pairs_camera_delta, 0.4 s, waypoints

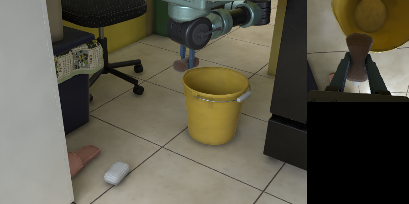R 135 -157 1582, -1 86 50, 68 37 -63, 33. Camera 997, -1 -87 -49

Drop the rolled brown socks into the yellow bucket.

position x=+86 y=+5 z=+39 rotation rx=-0.5 ry=-1.7 rz=-1.5 grip=-4
